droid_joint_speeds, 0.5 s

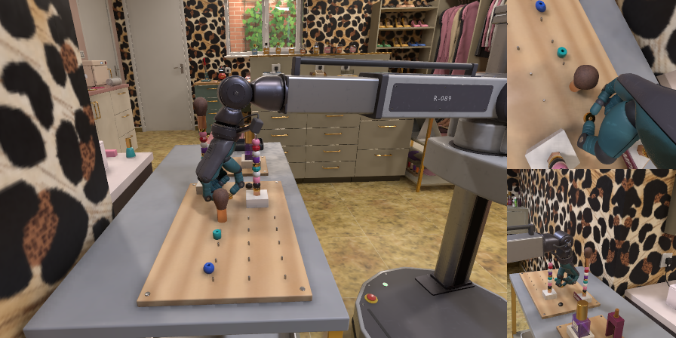R joints 2 93 183 5 -78 -18, 737 1 23, -35 -9 -93, 90 25 -36, 0, tips 18 33 105, 20 58 103, 6 33 75, -8 29 68, -17 31 60. Torso joints 525. Base. Camera 808 599 316, -20 -91 -35, -98 22 -2

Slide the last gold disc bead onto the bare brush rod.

[-0.06, 0.09, 0.013, -0.20, -0.15, 0.74, 1.00, 0.000, 0.000, 0.000, 0.000, 0.000, 0.000, 0.000, 0.000, -0.006, -0.001, 0.000, -0.003, -0.002, 0.000, -0.003, 0.000, 0.000, 0.000, 0.000]
